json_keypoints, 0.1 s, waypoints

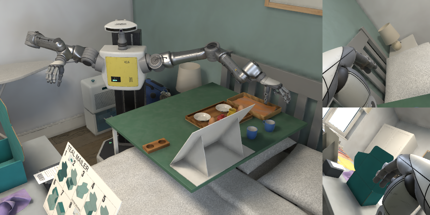R 497 -302 262, 58 -1 -81, 81 -2 58, 69, tips 12 8 134, 25 94 136, 7 93 135, -11 94 131. L 490 949 180, 14 28 -95, -43 -84 -31, 104, tips 9 10 133, 26 -113 135, 6 -113 135, -11 -44 71. Base. Camera 2108 470 978, -88 -9 -47, -10 100 -1
{"right": {"points": [427.2, -300.4, 359.5, 460.7, -300.5, 236.0, 533.3, -302.5, 288.0], "thumb": [11.6, 8.2, 134.0], "index": [24.8, 93.9, 135.6], "middle": [6.6, 93.4, 135.5], "ring": [-11.3, 94.1, 131.4]}, "left": {"points": [473.3, 914.8, 294.4, 462.7, 896.3, 161.1, 516.4, 1000.9, 199.8], "thumb": [8.7, 10.5, 132.9], "index": [26.0, -112.8, 134.7], "middle": [6.4, -113.4, 134.8], "ring": [-11.0, -43.6, 71.5]}, "base": [0.0, 0.0, 0.000]}

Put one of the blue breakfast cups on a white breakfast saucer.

{"right": {"points": [427.1, -300.7, 359.6, 460.6, -300.6, 236.0, 533.2, -302.8, 287.9], "thumb": [12.1, 8.5, 134.5], "index": [24.8, 94.1, 135.6], "middle": [6.6, 93.6, 135.5], "ring": [-11.3, 93.9, 131.4]}, "left": {"points": [493.8, 939.2, 238.1, 480.4, 888.7, 113.7, 512.0, 1007.8, 123.3], "thumb": [8.5, 10.3, 133.0], "index": [25.3, -113.6, 134.5], "middle": [6.3, -113.8, 134.8], "ring": [-10.9, -43.6, 71.4]}}
